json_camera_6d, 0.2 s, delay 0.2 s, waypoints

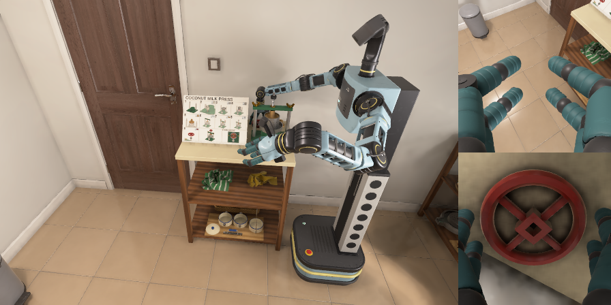R 216 -225 1909, 0 83 56, -83 31 -46, 112, tips 19 -65 131, 19 65 131, -19 66 131, -19 -66 131. L 59 2 836, -65 18 74, 62 -45 65, 25, tips 19 20 131, 19 -21 131, -19 -21 131, -19 20 131. Base. Camera 907, 0 -83 -56
{"right": {"position": [0.216, -0.225, 1.909], "rotation": [0.558, 0.461, -0.690, -0.830, 0.309, -0.464], "gripper": 0.112, "thumb": [0.019, -0.065, 0.131], "index": [0.019, 0.065, 0.131], "middle": [-0.019, 0.066, 0.131], "ring": [-0.019, -0.066, 0.131]}, "left": {"position": [0.059, 0.002, 0.836], "rotation": [-0.446, -0.877, -0.177, 0.619, -0.445, 0.648], "gripper": 0.025, "thumb": [0.019, 0.020, 0.131], "index": [0.019, -0.021, 0.131], "middle": [-0.019, -0.021, 0.131], "ring": [-0.019, 0.020, 0.131]}, "base": [0.000, 0.000, 0.000]}

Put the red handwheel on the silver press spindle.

{"right": {"position": [0.217, -0.216, 1.915], "rotation": [0.558, 0.460, -0.691, -0.830, 0.317, -0.459], "gripper": 0.088, "thumb": [0.019, -0.051, 0.134], "index": [0.019, 0.045, 0.136], "middle": [-0.019, 0.044, 0.135], "ring": [-0.019, -0.044, 0.135]}, "left": {"position": [0.059, 0.002, 0.836], "rotation": [-0.449, -0.876, -0.174, 0.618, -0.445, 0.648], "gripper": 0.024, "thumb": [0.019, 0.021, 0.131], "index": [0.019, -0.021, 0.131], "middle": [-0.019, -0.021, 0.131], "ring": [-0.019, 0.021, 0.131]}, "base": [0.000, 0.000, 0.000]}
